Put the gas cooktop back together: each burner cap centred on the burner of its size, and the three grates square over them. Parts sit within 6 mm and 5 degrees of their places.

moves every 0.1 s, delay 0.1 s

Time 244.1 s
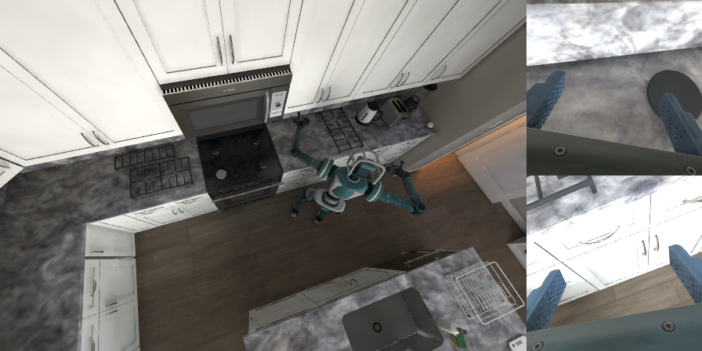C567 R813882443492564576600501510104e811837328 L616903589508560580600500490094e598887472

B516483484
B511488489
B507493494
hold
hold
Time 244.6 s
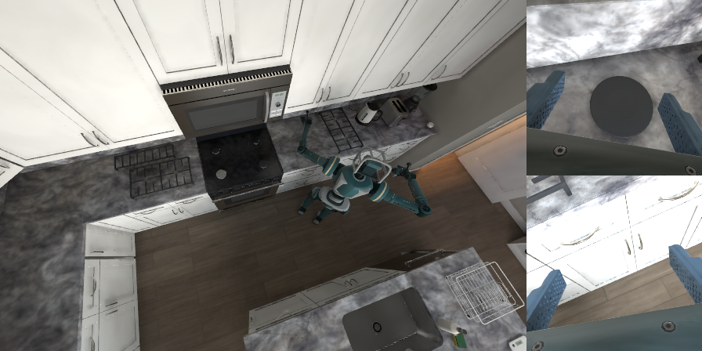C567 R825882440496564577600501505104e820837324 L635903595511560579599500486094e614887479

hold
hold
hold
L505509503500500500516
L510519507500501500500
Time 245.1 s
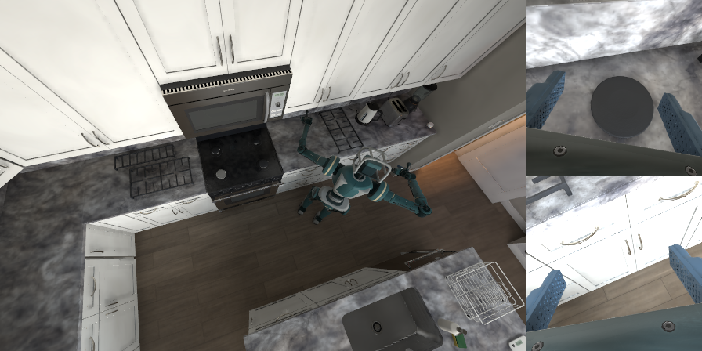C567 R825882440496564577600500505104e819837324 L634904595511560579599500486094e614887479

L516529511
L518534512500501500500
L515535510
L508528507500501500500
L503519503
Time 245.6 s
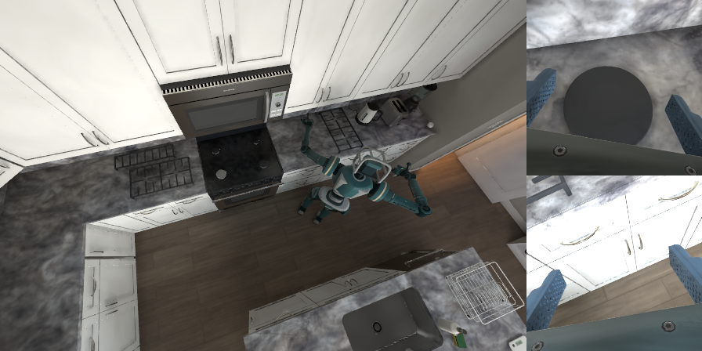C567 R825882440496564576600500505104e819837324 L642921601513560579599500484110e624892483

L500510501
L500505499
hold
hold
L500502500499500500460
L500502500499500500460
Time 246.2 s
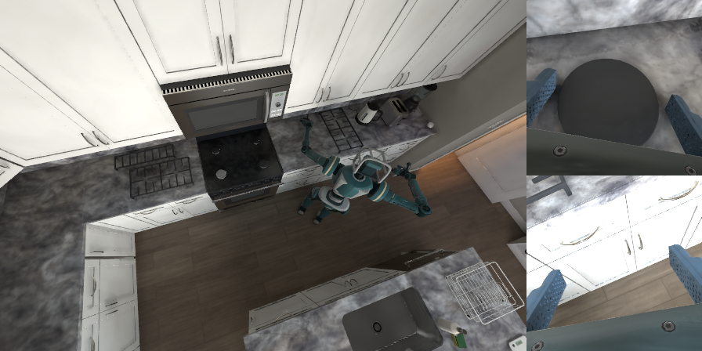C567 R825882440496564577600500505104e819837324 L642924601513560579599500484110e626893483

L500502500500500501460
L500502500500500501460
L500502500500500500490
L500502500500500501490
L500497499500500501490
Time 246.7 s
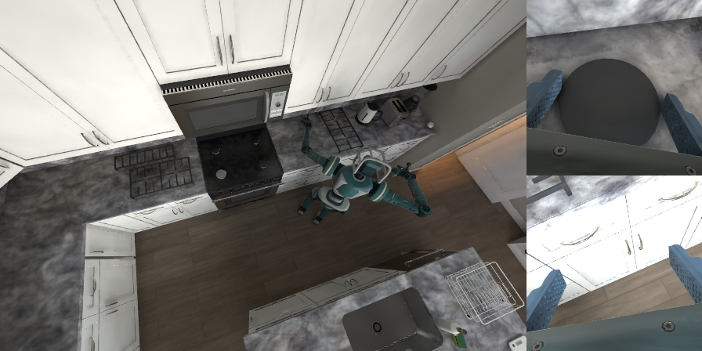C567 R825882440496564577600500505104e819837324 L642924601513560579599499484099e626893483

L499489499
L498476498
L497462495500499500500
L492459488500497500500
L485463480500495500500
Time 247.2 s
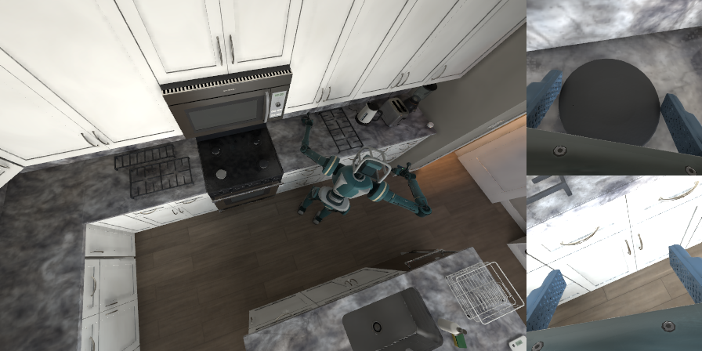C567 R825882440496564576600500505104e819837324 L641915600512560579599500484099e622891483

L477474472500493499500e469496480
L470486466500491499500e467499473
L466495464500489500500e467500469
L465498463500488500500e471502468
L466500462500488500500e479508467
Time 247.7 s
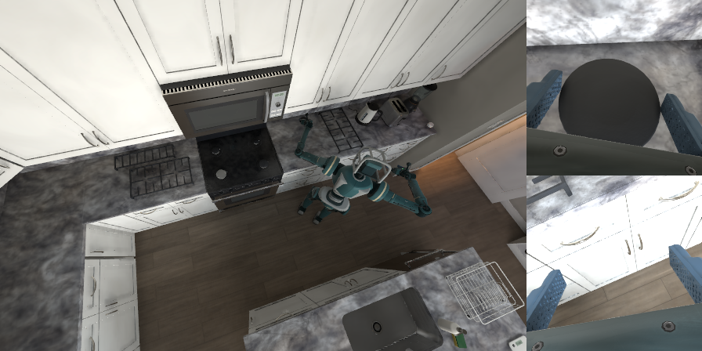C567 R825882440496564576600501505104e819837324 L627903581499560580600500501099e603889467

L466500463500488500500
L466500464500488500500
L468500466500489500500
L473500471500491500500
L480500478500493500500
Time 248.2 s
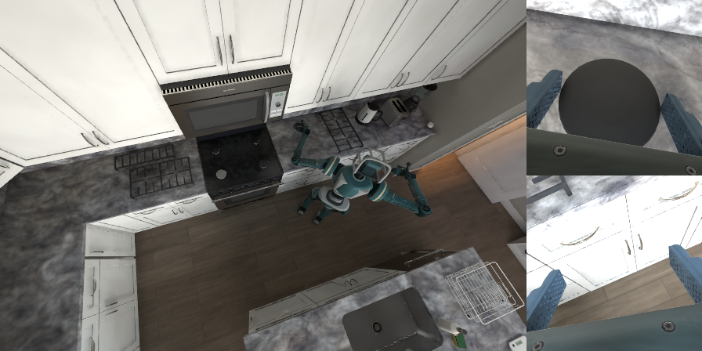C567 R825882440496564577600500505104e819837324 L612903563484560578598500519099e599895452

L488500487500496500500
L494500495
hold
hold
hold
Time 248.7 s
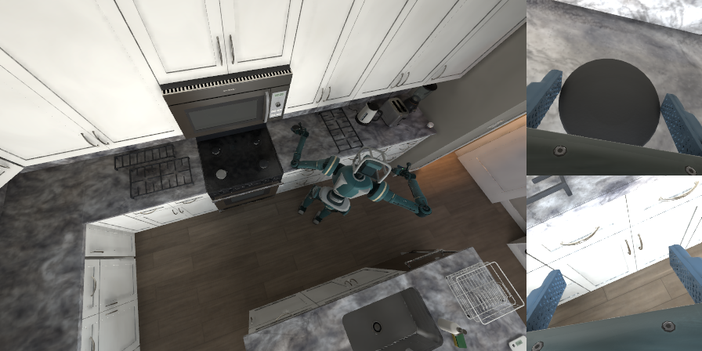C567 R825882440496564577600500505104e819837324 L607903557480560577597500526099e598898447

B498502504
B494507514
B489514528
B483520542
B478525553
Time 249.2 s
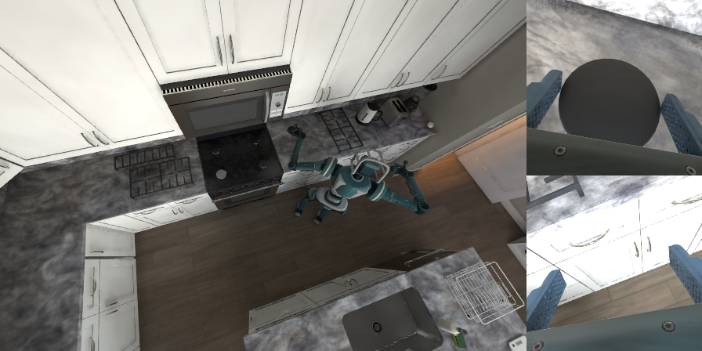C567 R816882447491564576599501511104e818837329 L592903550475560576595500532099e592898442

B475529561
B473531566
B472531566
B474529562
B477526556
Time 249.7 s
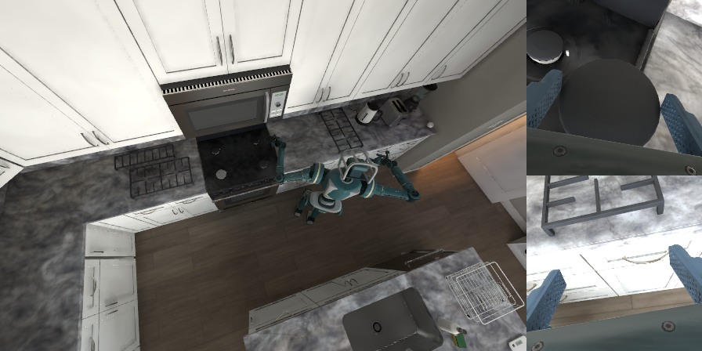C567 R773881469472564571593500537104e805837357 L529903510456560567584500555099e556898403

B481521546
L502499500 B486516534
B492509520
B497504509
B499504508
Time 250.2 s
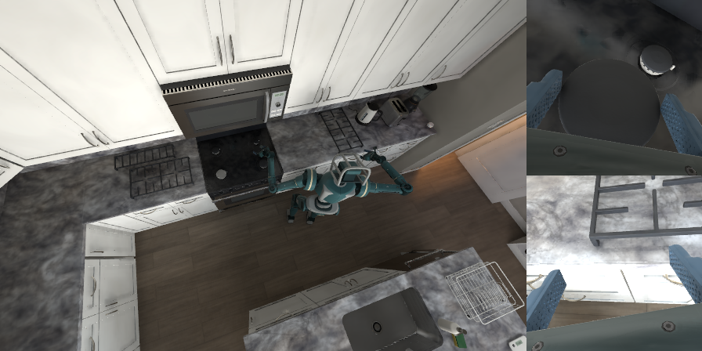C567 R753881474464564568588500547104e797837367 L506903488449560562577499564099e545898385

B498510517
B495518529
B493525539
B491529546
B490531551
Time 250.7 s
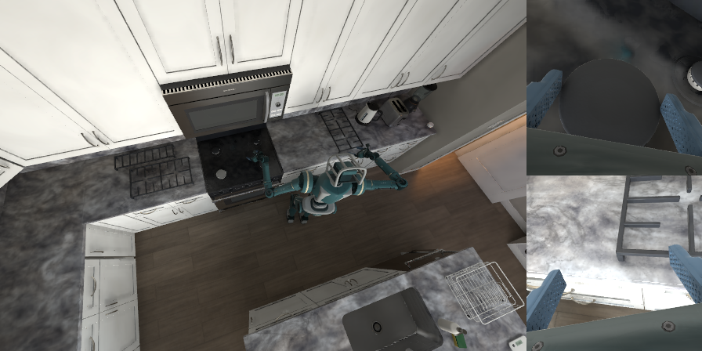C567 R730882483456564563582500557104e786837381 L483903467442560555569500573099e534898369

B489533555
B489533554
B490532553
B491530550
B492527545
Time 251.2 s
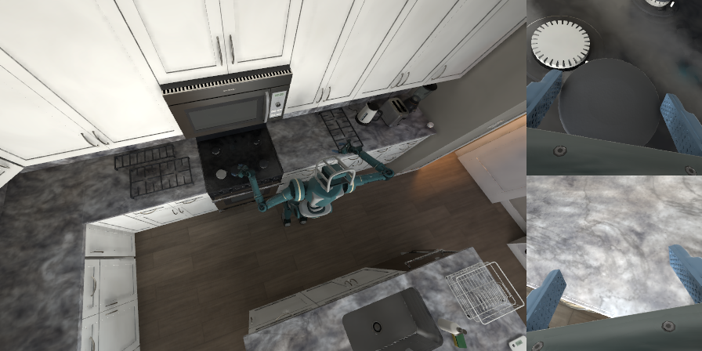C567 R688882489444564553569500572104e764837401 L449903424432560542553500585099e519898338

B493522536
B495516526
B497509516
B499503506
hold
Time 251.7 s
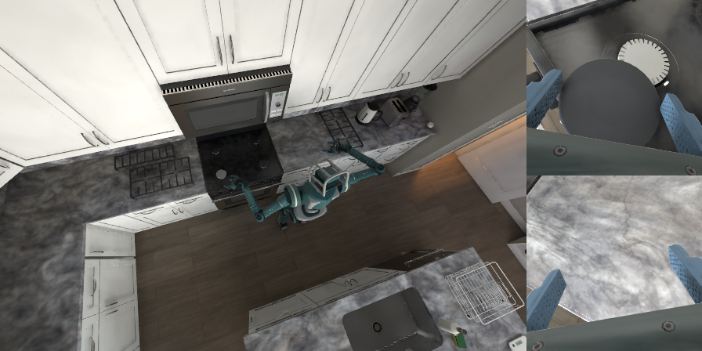C567 R669881489440564548562500578104e753837408 L438903403429560536545500589099e515898324

hold
hold
hold
L497504507
L493510515
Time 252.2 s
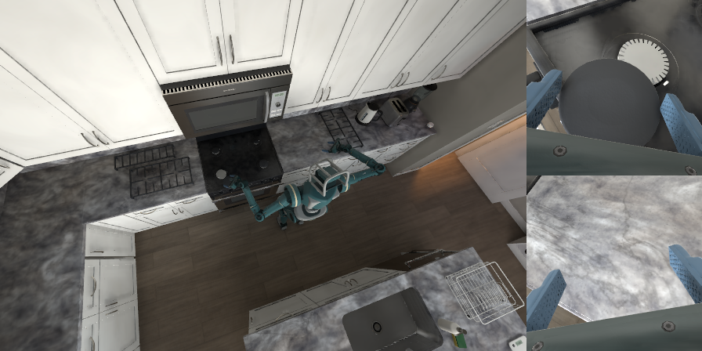C567 R670882489440564548562500578104e753837408 L438903403429560536545500589099e515898324

L488517524
L484522531
L483525534
L484523533
L488517526
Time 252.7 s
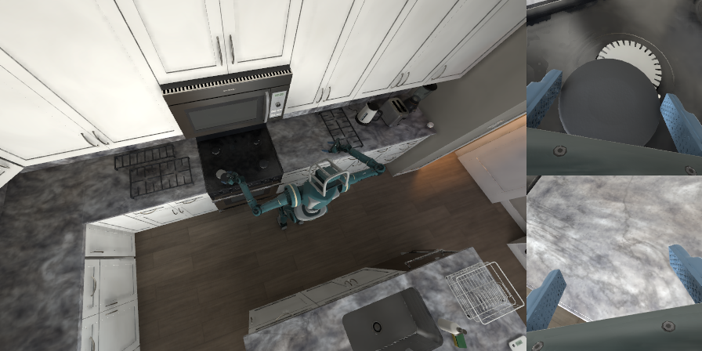C567 R670882489440564548562500578104e753837408 L429915418429560535544500590099e509897335

L492511518
L496505509
hold
L501499500
hold
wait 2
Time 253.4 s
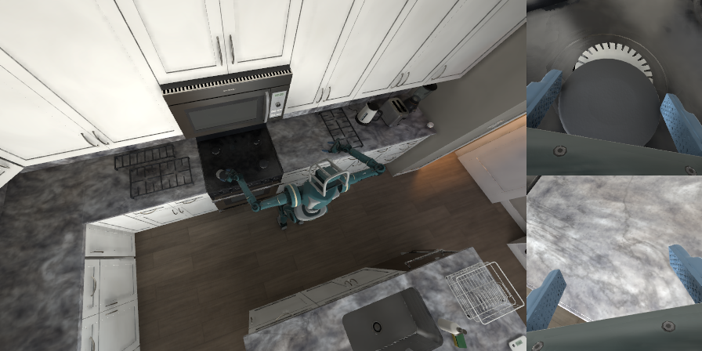C567 R670882489440564548562500578104e753837408 L426919424429560536544500590099e508897344

L501499501
hold
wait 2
L495500503
L488502507
L483503509
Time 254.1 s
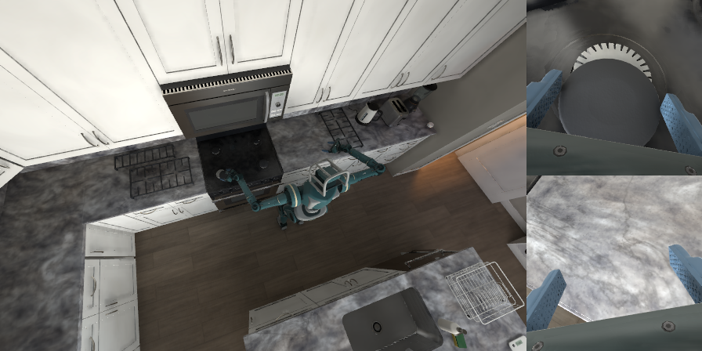C567 R670882489440564548562500578104e753837408 L424919425429560536544500590099e507897346

L483503510
L486505508
L491507506
L495507503
L499506501
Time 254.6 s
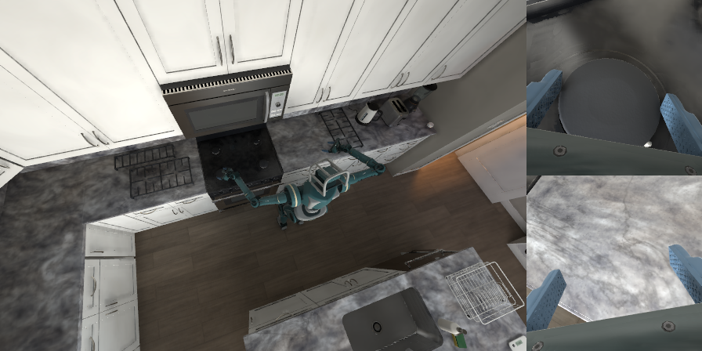C567 R670882489440564548562500578104e753837408 L417922429429560535544499590099e506896353

hold
hold
hold
L500503500500500500510
L500503500500500500505
hold
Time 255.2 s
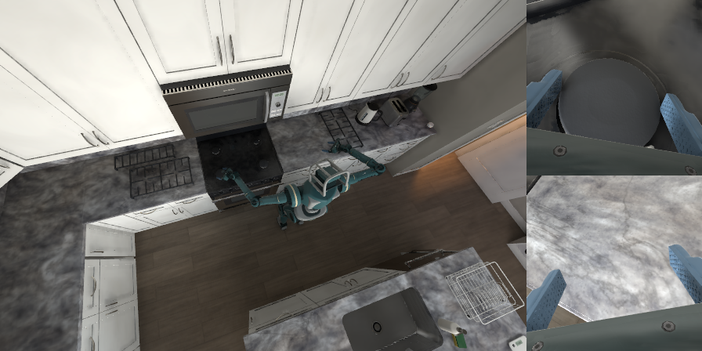C567 R670882489440564548562500578104e753837408 L416923429428560536544500590101e506896354

hold
R502501501500501500500 L502494499
R506502504500502500500 L503485498
R511504507500503500500 L506474497
R515505510499505500500 L511463496499501500500
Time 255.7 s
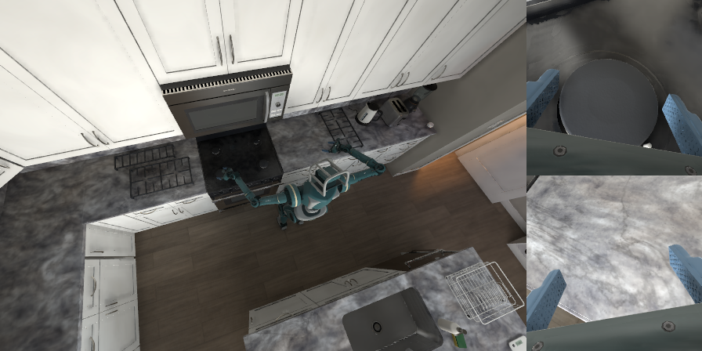C567 R671882490441564548563501577104e753837408 L417921429428560536544500590104e506896353

R519507513499507499500 L519458496499505499500
R524509515499508499500 L530462499500510499500
R526509516499509499500 L538471502500514500500
R527509517499509500500 L542481505499516499500
R528510518499509500500 L544488507499518499500
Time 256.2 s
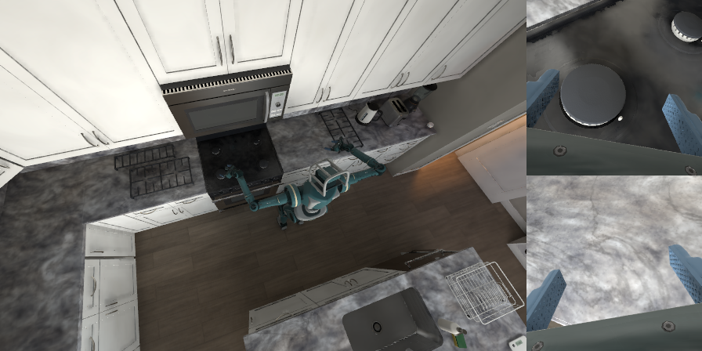C567 R682886497448566555573501568104e753835407 L430901429434560545556500583104e503890342

R528510518499509499500 L545490507499519499500
R527511517499509499500 L545491507499518499500e505504488
R527510517500510499500 L545490507499518499500
R528510518500510499500 L545490506499519500500
R528510517499509499500 L545491506500518499500
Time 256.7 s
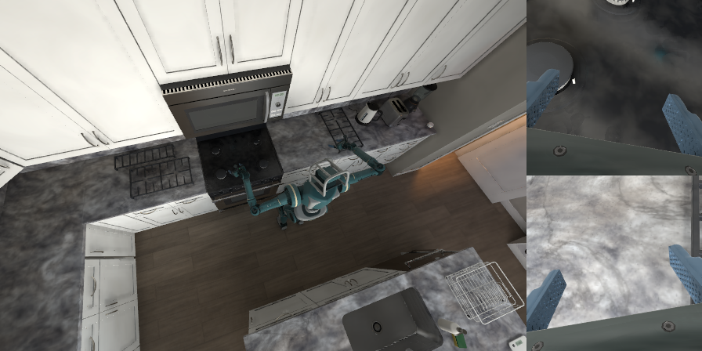C567 R698892508460567563585501553104e753837409 L457894434455562565582501557104e506890333

R528510517499509499500 L546491506500518499500
R528510517499509499500 L545490506499519499500
R528510517499510499500 L545490505499519499500
R528510517499510499500 L545490505500518499500
R528509517499509499500 L545490505499518500500
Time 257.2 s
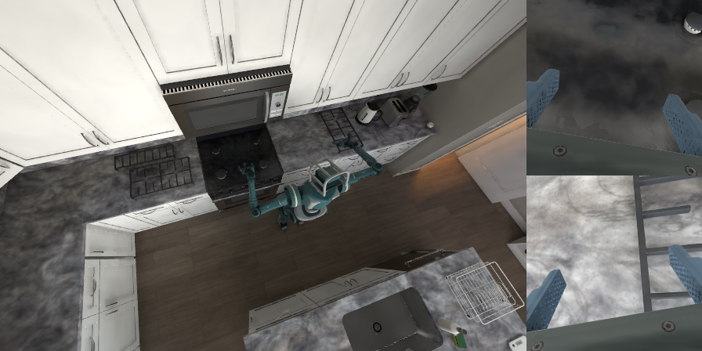C567 R712897517471569567592501539104e753842412 L480889438478563575596501528104e506890331

R529510517499509499500 L546489505499518500500
R528510517500510499500 L546489505499518499500
R527509517500509499500 L545490505499518499500
R524508516499508500500 L544490504500518499500
R520507513499507500500 L543491503500518499500
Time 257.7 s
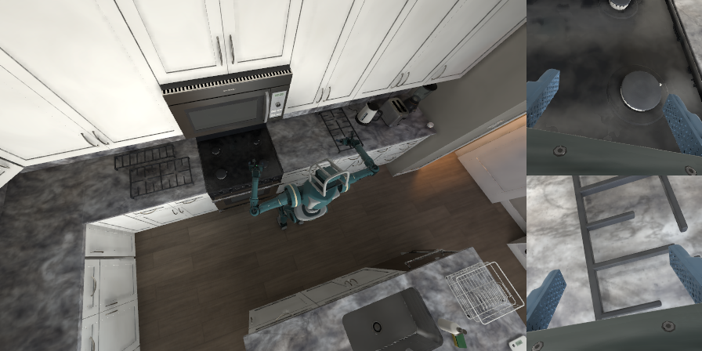C567 R727902527484570570597500522104e752856416 L505884441504564577600501494104e503885333

R516505510500506499500 L537492502500515499500
R511504507500504499500 L526494502500510500500
R507503503 L515497501500507500500
hold
L501499500
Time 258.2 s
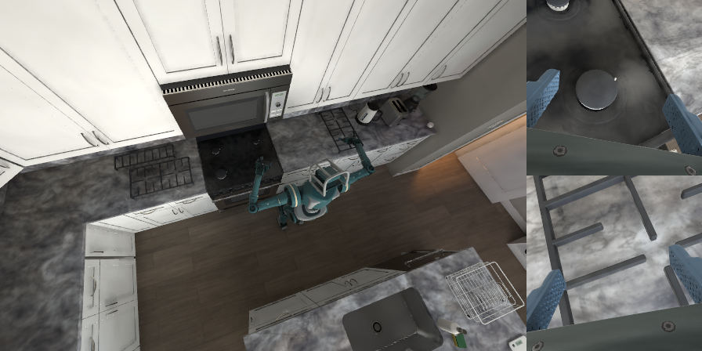C567 R735905532490571570599500514104e750865419 L522880443522564573596501471104e500880336

hold
R500500501500501500500
hold
R499500500
hold
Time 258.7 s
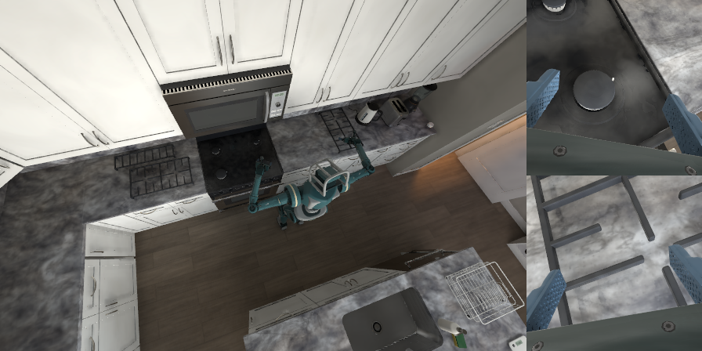C567 R735905532491571570599500513104e750865419 L522880443523564573595500470104e500880337

hold
hold
R501500500
R502499500
R502499501
hold
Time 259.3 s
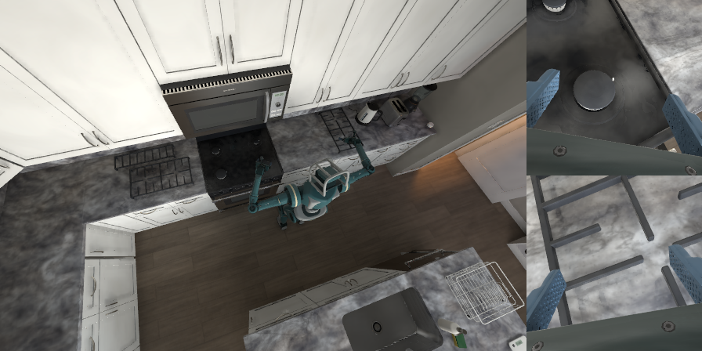C567 R736905532491571570599500513104e750865419 L522880443523564573595500470104e500880337

hold
hold
B500498501
B500494504
B499487508
R501501500 B499481513
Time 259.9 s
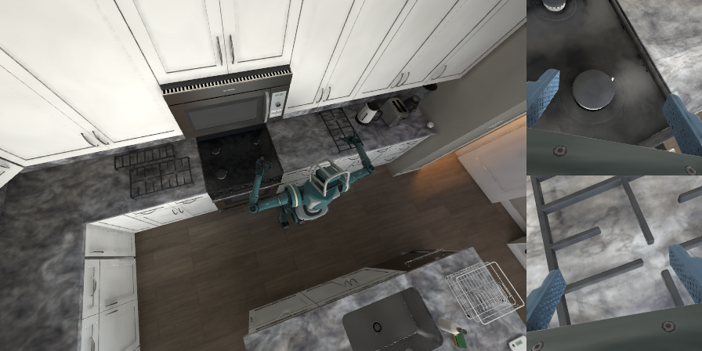C567 R736905533490571570599500514104e750865420 L523880442522564574596500471104e501880336

L501500500 B499476517
B498472519
B498468521
B498466522
B499466523
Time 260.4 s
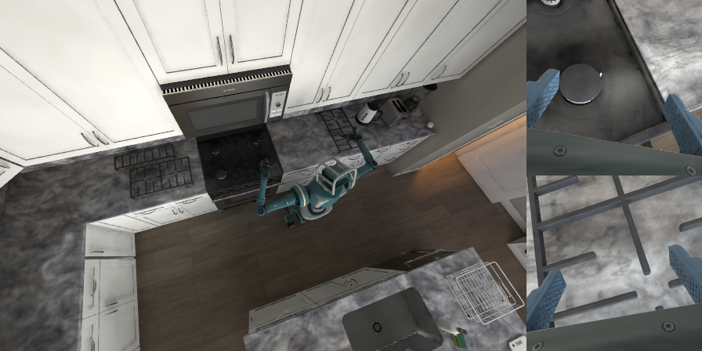C567 R738905544485571569598500521104e760865431 L532880439517564575598500478104e516880331

B499468522
B499469521
B498473519
B499477516
B499483512
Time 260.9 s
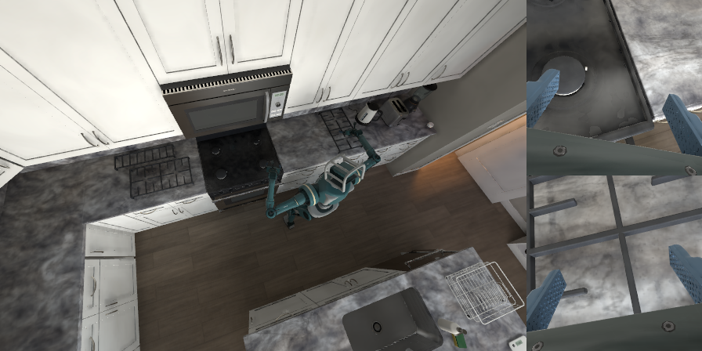C567 R739905558479571567596500529104e771865449 L543880435510564576599500486104e538880326

B499489507
hold
hold
hold
hold
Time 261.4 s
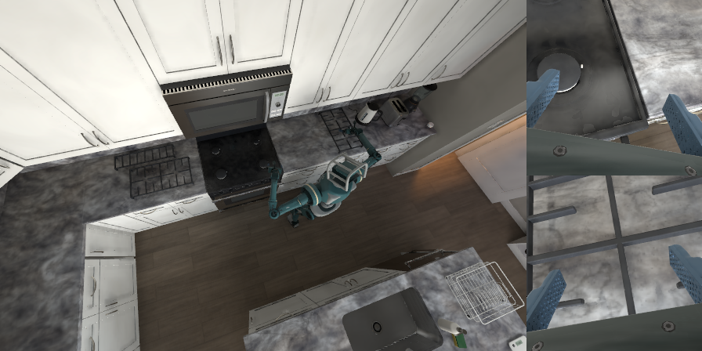C567 R739905560479571567595500530104e773865451 L545880435509564576599500488104e541880326

hold
R501507503500500500460
R501514507500501500460
R501523511500501500460
R501528513500501500460
